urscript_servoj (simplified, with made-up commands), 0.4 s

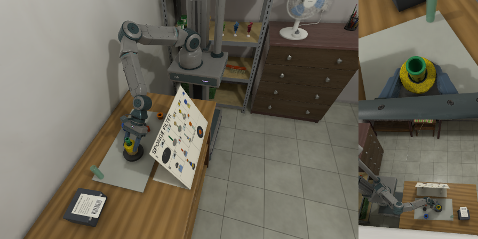R joints 41 64 52 97 61 -39 92, 741 -100 70, 65 -17 -74, -24 -97 1, 54. Torso joints 551. Base. Camera 1116 360 824, -60 -28 -75, -33 94 -9
servoj([0.7229, 1.1105, 0.9105, 1.6904, 1.0588, -0.6751, 1.6112])
rq_move(131)
set_torso([0.551])
set_base([0.000, 0.000, 0.0000])

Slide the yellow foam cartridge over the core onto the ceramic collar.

servoj([0.7214, 1.1170, 0.9078, 1.6889, 1.0506, -0.6752, 1.6155])
rq_move(96)
set_base([0.000, 0.000, -0.0004])
